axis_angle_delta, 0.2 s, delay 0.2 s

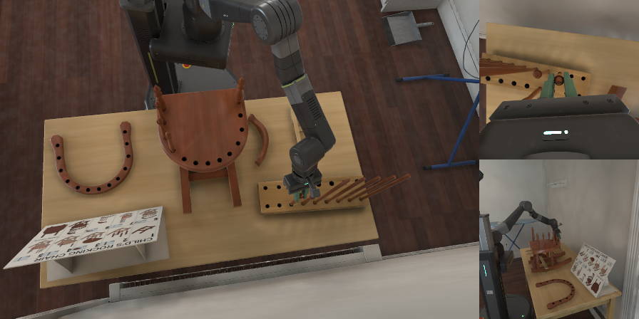R 483 -621 190, 17 -34 -93, -89 -46 0, 18. Base. Camera 231 -891 1303, 3 32 -95, 99 12 7

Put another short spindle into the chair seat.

position: -2.2 2.6 7.3; rotation: 0.02 0.00 -1.00 0.8; gripper: 0.0
